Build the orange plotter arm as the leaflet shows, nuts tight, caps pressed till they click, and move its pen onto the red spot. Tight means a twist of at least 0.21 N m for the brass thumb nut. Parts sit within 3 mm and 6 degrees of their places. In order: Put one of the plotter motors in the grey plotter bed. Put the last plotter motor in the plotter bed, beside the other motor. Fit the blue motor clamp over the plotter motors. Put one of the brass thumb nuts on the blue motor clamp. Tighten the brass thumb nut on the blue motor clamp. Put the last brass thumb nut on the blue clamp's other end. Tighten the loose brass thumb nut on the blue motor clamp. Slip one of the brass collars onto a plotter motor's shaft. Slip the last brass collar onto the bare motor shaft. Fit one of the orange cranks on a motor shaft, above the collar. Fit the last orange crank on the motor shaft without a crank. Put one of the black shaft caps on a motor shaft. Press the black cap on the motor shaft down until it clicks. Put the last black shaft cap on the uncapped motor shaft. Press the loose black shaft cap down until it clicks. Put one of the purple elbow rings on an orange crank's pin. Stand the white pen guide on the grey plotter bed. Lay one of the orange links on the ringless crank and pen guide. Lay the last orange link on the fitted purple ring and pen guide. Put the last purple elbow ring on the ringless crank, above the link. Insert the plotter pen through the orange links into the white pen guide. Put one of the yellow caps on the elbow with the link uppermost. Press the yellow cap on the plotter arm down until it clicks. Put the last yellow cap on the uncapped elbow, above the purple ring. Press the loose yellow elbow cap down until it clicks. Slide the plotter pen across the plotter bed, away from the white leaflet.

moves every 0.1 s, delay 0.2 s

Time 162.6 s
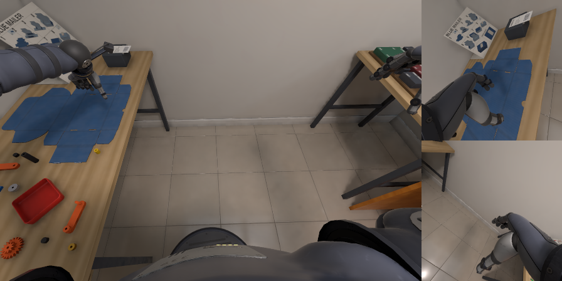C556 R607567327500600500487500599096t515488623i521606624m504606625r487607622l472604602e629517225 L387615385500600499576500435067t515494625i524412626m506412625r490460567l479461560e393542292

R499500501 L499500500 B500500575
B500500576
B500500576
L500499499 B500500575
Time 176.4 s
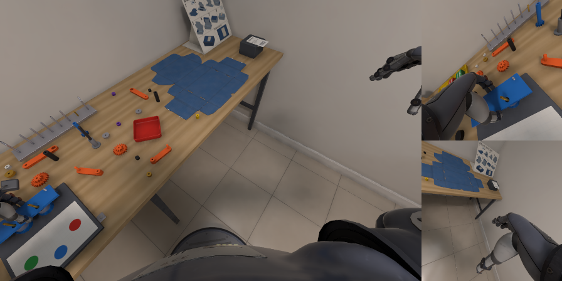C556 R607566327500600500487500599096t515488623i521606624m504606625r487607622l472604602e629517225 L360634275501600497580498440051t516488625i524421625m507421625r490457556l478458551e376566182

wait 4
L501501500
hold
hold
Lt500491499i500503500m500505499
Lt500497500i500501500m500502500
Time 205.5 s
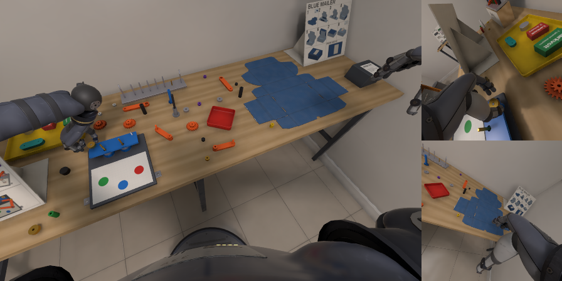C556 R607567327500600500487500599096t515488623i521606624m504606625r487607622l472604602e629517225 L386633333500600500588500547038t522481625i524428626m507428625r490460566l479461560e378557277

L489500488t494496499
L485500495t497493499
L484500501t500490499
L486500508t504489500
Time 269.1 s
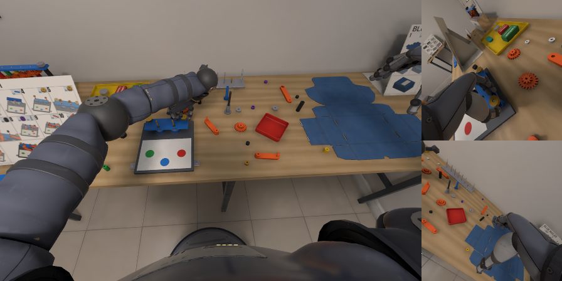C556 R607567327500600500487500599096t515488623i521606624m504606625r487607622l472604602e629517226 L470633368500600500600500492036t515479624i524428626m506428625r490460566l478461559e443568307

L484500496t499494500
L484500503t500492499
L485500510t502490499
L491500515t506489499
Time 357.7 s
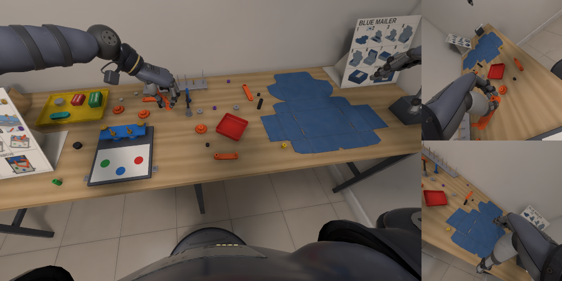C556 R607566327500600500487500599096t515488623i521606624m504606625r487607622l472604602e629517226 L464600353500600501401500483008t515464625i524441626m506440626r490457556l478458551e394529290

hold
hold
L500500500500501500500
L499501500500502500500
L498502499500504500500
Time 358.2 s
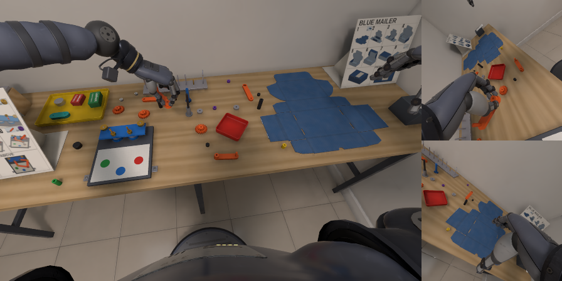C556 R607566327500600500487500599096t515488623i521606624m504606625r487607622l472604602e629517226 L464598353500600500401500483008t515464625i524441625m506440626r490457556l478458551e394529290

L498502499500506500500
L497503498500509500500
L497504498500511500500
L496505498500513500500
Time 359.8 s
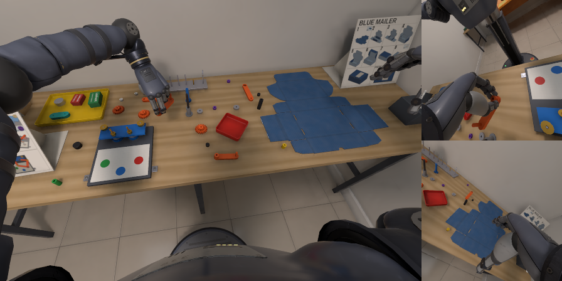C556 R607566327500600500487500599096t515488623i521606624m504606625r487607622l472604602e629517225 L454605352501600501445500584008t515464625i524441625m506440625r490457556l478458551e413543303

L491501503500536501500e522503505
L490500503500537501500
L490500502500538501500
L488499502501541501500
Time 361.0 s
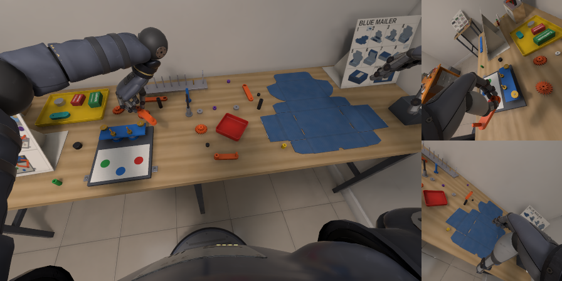C556 R607566327500600500487500599096t515488623i521606624m504606625r487607622l472604602e629517225 L437605354500600499595500532008t515464625i524441625m506440625r490457556l478458551e412545303

L478497496501530500500e463509478
L480497496500524500500e470521478
L483496497500519500500e476526480
L482497496500517500500e478523479
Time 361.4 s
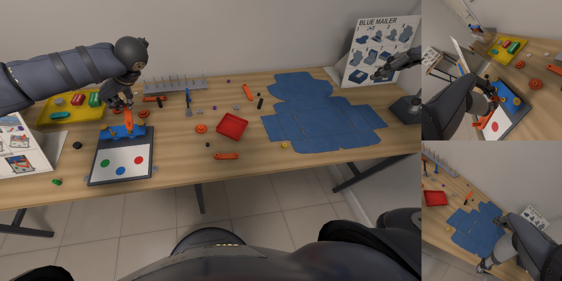C556 R607566327500600500487500599096t515488623i521606624m504606625r487607622l472604602e629517226 L428603353500600500599500488008t515464625i524441625m506440625r490457556l478458551e396549294

L479496495500518500500e477517476
L478496494500518500500e478515475
L479495494500515500500e480510476
L480495495500513500500e483507478
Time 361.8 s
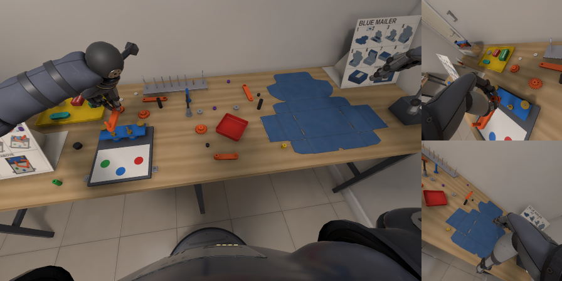C556 R607567327500600500487500599096t515488623i521606624m504606625r487607622l472604602e629517225 L418602351500600500590499457008t515464625i524441625m506440625r490457556l478458551e385559285

L482495495500512500500e485509478
L484496495501510500500e488506481
L486496495501508500500e490505483
L488496496500506500500e493505487
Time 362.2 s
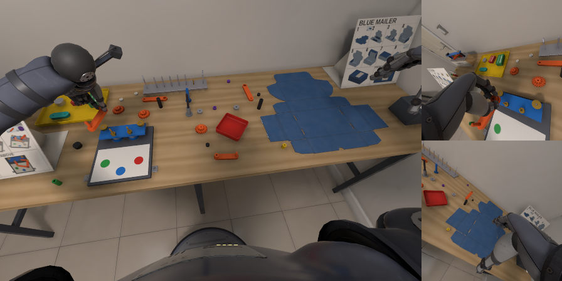C556 R607566327500600500487500599096t515488623i521606624m504606625r487607622l472604602e629517225 L410599348500600500580500439008t515464625i524441625m506440625r490457556l478458551e377563274

L491497497500504500500e495502491
L494498498500503500500e496501493
L497499499500502500500
L499500499
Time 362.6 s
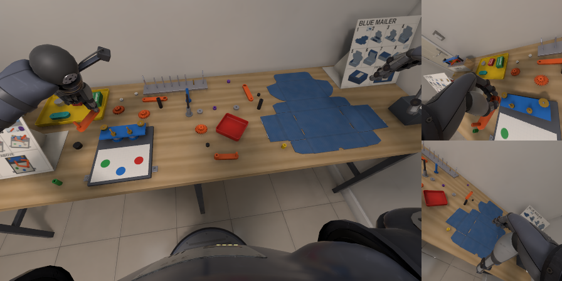C556 R607566327500600500487500599096t515488623i521606624m504606625r487607622l472604602e629517226 L405598347500600500574500433008t515464625i524441625m506440625r490457556l478458551e373565268

hold
L500500500
hold
L500501500
L500506500
L500513500
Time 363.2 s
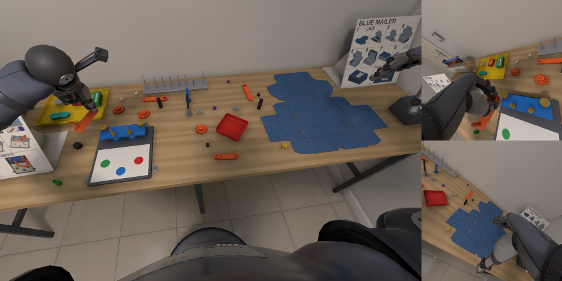C556 R607566327500600500487500599096t515488623i521606624m504606625r487607622l472604602e629517226 L404598347500600500573500432008t515464625i524441625m506440625r490457556l478458551e373565267

L500524500
L500533500
L500532500500500501500
L501526500
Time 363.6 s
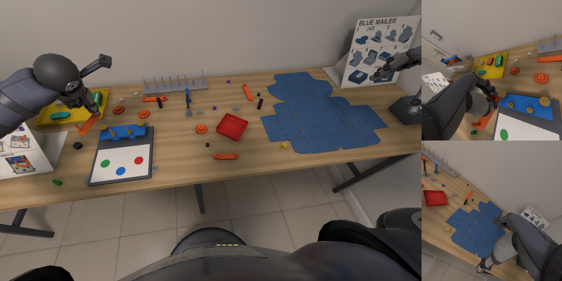C556 R607566327500600500487500599096t515488623i521606624m504606625r487607622l472604602e629517226 L404604347500600500573500432008t515464625i524441625m506440625r490457556l478458551e373567266

L501516500
L500507500
L500502500
hold
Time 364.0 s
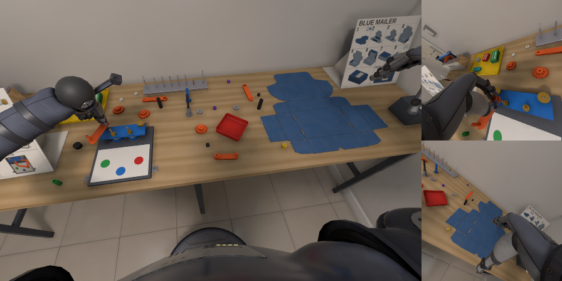C556 R607566327500600500487500599096t515488623i521606624m504606625r487607622l472604602e629517225 L405616347499600500573500432008t515464625i524441625m506440625r490457556l478458551e373571265

hold
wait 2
L501503500499501500500
L502505500498501501500t502485495
L502508501498501502500
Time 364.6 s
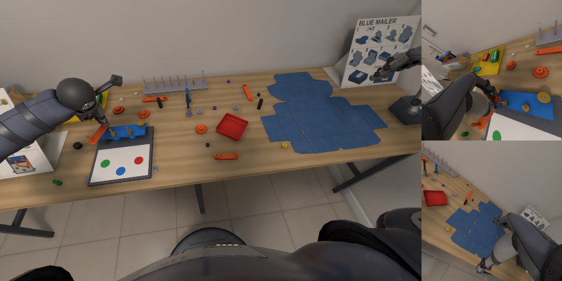C556 R607566327500600500487500599096t515488623i521606624m504606625r487607622l472604602e629517226 L405616347499600500573501432008t515464625i524441625m506440625r490457556l478458551e373571265

L501510501498500502500
L501509500499500501500
L500507500
L500504500
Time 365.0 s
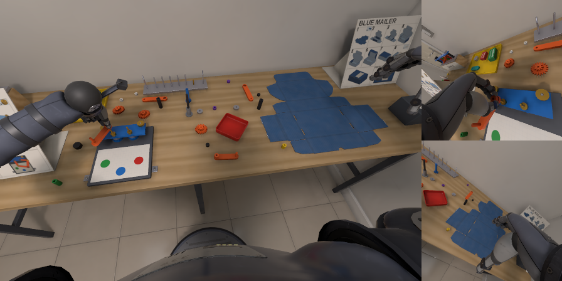C556 R607566327500600500487500599096t515488623i521606624m504606625r487607622l472604602e629517225 L405620347497600497572500431008t516464625i524441625m506440625r490457556l478458551e375572267

L500502500
L500501500
hold
L500500499
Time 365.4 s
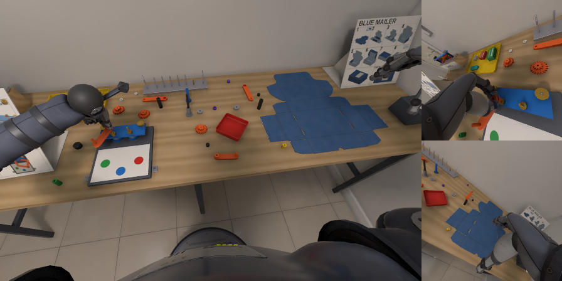C556 R607566327500600500487500599096t515488623i521606624m504606625r487607622l472604602e629517226 L405622347497600497572500431008t516464625i524441625m506440625r490457556l478458551e375573267

hold
L500501500
L501501501
L501501501
L499501501
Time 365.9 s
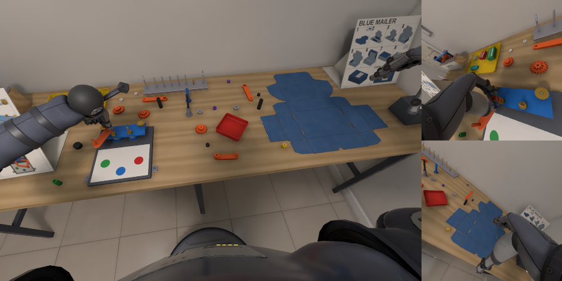C556 R607566327500600500487500599096t515488623i521606624m504606625r487607622l472604602e629517226 L405622347497600497572500431008t516464625i524441625m506440625r490457556l478458551e375573267

hold
L498502499
L499502499
L500503499
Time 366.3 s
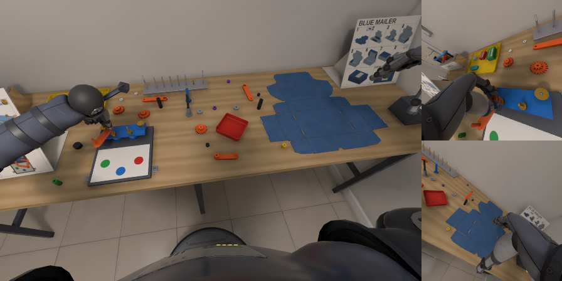C556 R607566327500600500487500599096t515488623i521606624m504606625r487607622l472604602e629517226 L405622347497600497572500431008t516464625i524441625m506440625r490457556l478458551e375573267

L501503500
Lt502485495m499506498
hold
hold
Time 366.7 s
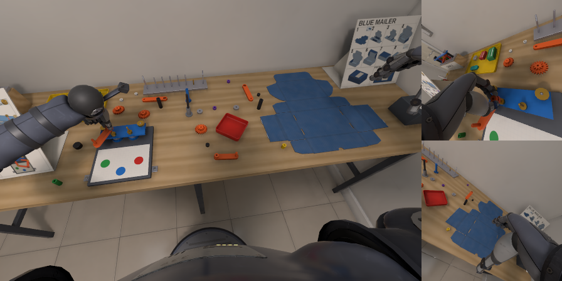C556 R607566327500600500487500599096t515488623i521606624m504606625r487607622l472604602e629517226 L405622347497600497572500431008t516464625i524441625m506440625r490457556l478458551e375573267

L500502500
L500501501
L499501500
L498501499
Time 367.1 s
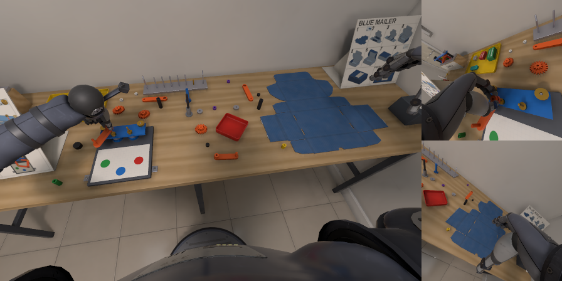C556 R607566327500600500487500599096t515488623i521606624m504606625r487607622l472604602e629517226 L405622347497600497572500431008t516464625i524441625m506440625r490457556l478458551e375573267

L499501498
L501501498
L502502499
L502502501i498508497
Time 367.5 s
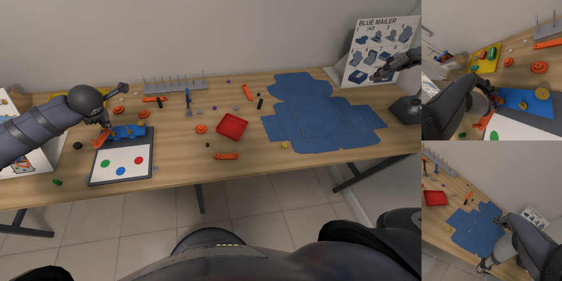C556 R607566327500600500487500599096t515488623i521606624m504606625r487607622l472604602e629517226 L405622347497600497572500431008t516464625i524441625m506440625r490457556l478458551e375573267

L501502502
L499501502
L498501501
L497502499
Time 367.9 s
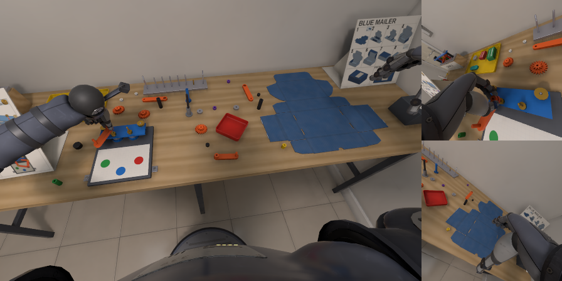C556 R607566327500600500487500599096t515488623i521606624m504606625r487607622l472604602e629517226 L405622347497600497572500431008t516464625i524441625m505440625r490457556l478458551e375573267

L499502498
L501502497
L502502499
L502502501
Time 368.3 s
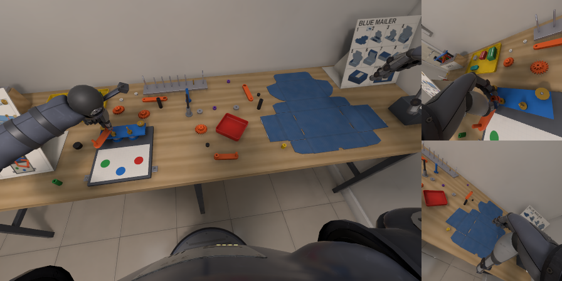C556 R607566327500600500487500599096t515488623i521606624m504606625r487607622l472604602e629517226 L405622347497600497572500431008t516464625i524441625m505440625r490457556l478458551e375573267

L501502503t501485495m501506498
L499502503
L499502501
L499503499
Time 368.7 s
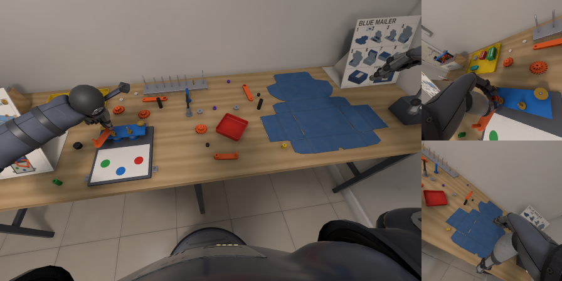C556 R607566327500600500487500599096t515488623i521606624m504606625r487607622l472604602e629517226 L405622347497600497572500431008t516464625i524441625m506440625r490457556l478458551e375573267

hold
hold
L499501499
L499499499
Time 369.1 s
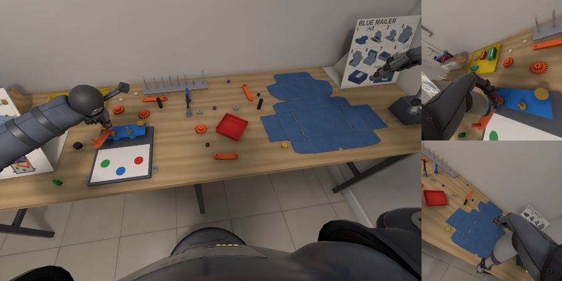C556 R607566327500600500487500599096t515488623i521606624m504606625r487607622l472604602e629517226 L405622347497600497572500431008t516464625i524441625m507440625r490457556l478458551e375573267

L500496500
L500492500
L500489500
L500489500
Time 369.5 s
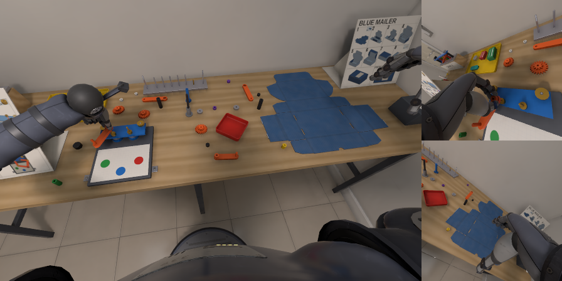C556 R607566327500600500487500599096t515488623i521606624m504606625r487607622l472604602e629517225 L405621347497600497572500431008t516464625i524441625m507440625r490457556l478458551e375573267

L500492500
L500495500
hold
hold
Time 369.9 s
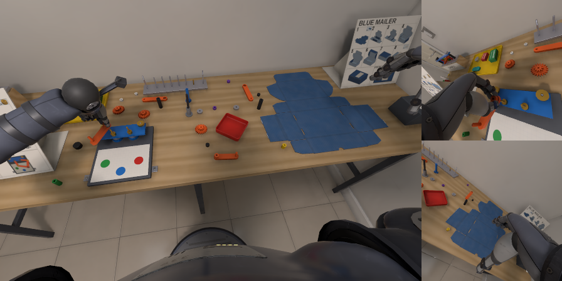C556 R607566327500600500487500599096t515488623i521606624m504606625r487607622l472604602e629517226 L405617347497600497572500431008t515464625i524441625m507440625r490457556l478458551e374571267

L500500500
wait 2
L500502501
L501505501499501501500
L501508501
L501509500499501501500
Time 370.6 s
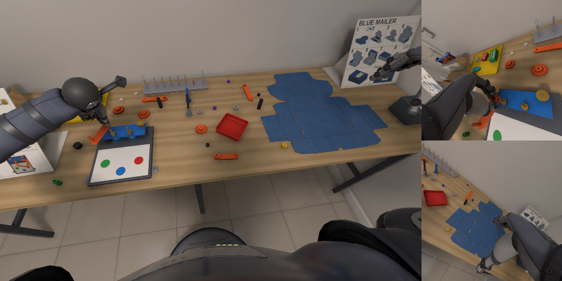C556 R607566327500600500487500599096t515488623i521606624m504606625r487607622l472604602e629517226 L405617347497600497572500431008t515464625i524441625m507440625r490457556l478458551e374571267

L500508500499501501500
L500505500
L500503500
L500502500
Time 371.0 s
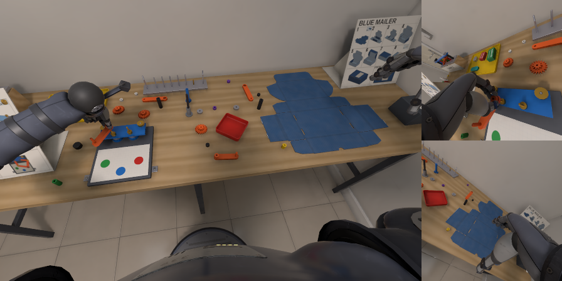C556 R607566327500600500487500599096t515488623i521606624m504606625r487607622l472604602e629517226 L406621347495600495571500430008t515464625i524441625m507440625r490457556l478458551e375573268

L500502500
hold
hold
L500500499
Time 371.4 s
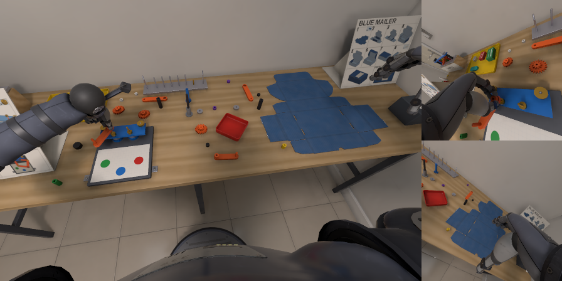C556 R607566327500600500487500599096t515488623i521606624m504606625r487607622l472604602e629517226 L406622347495600495571500430008t515464625i524441625m507440625r490457556l478458551e375573268

hold
L500500500
L500500501
hold
L499500500
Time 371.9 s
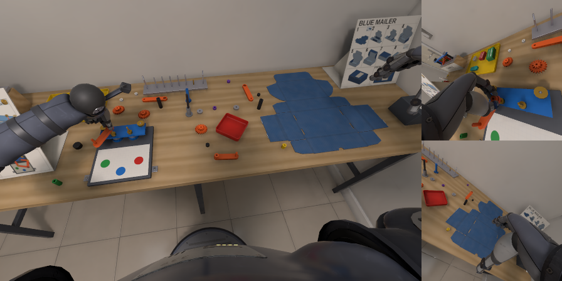C556 R607566327500600500487500599096t515488623i521606624m504606625r487607622l472604602e629517226 L406622347495600495571500430008t515464625i524441625m507440625r490457556l478458551e375573268

hold
L500501499
hold
L501501499
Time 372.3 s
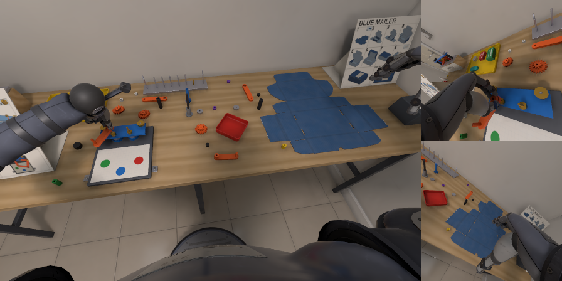C556 R607566327500600500487500599096t515488623i521606624m504606625r487607622l472604602e629517226 L405622347495600495571500430008t515464625i524441625m507440625r490457556l478458551e375573268

L501501500
L500501501
hold
L499501501
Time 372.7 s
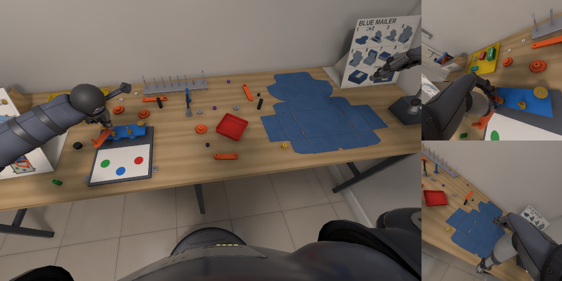C556 R607566327500600500487500599096t515488623i521606624m504606625r487607622l472604602e629517226 L406622347495600495571500430008t515464625i524441625m507440625r490457556l478458551e375573268

L498502500
L499502499
L500502498
L501502499
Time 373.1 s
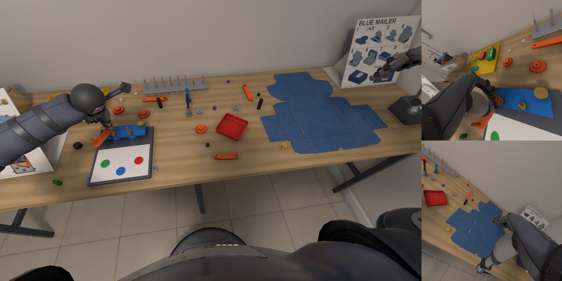C556 R607566327500600500487500599096t515488623i521606624m504606625r487607622l472604602e629517226 L405622348495600495571500430008t515464625i524441625m507440625r490457556l478458551e375573268

L501502500
hold
L499503500
hold
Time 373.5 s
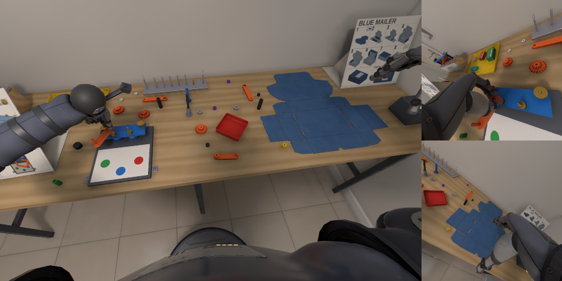C556 R607566327500600500487500599096t515488623i521606624m504606625r487607622l472604602e629517226 L406622347495600496571500430008t515464625i524441625m507440625r490457556l478458551e375573268

hold
L500502501
hold
L498501500
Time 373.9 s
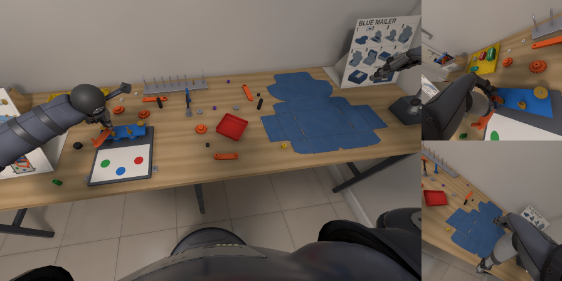C556 R607566327500600500487500599096t515488623i521606624m504606625r487607622l472604602e629517226 L406622348495600496571500430008t515464625i524441625m507440625r490457556l478458551e375573268

L498501499
L499502499
L501502498
L502502499
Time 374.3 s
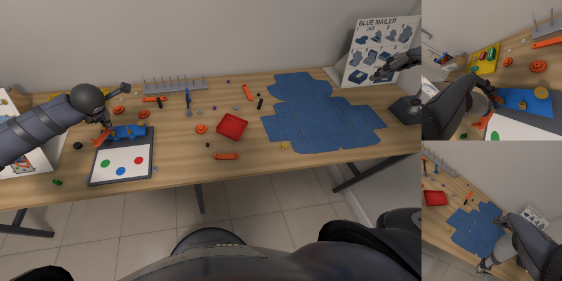C556 R607566327500600500487500599096t515488623i521606624m504606625r487607622l472604602e629517226 L405622347495600495571500430008t515464625i524441625m507440625r490457556l478458551e375573268

L502502501
L500502502
L499502502
L498502500
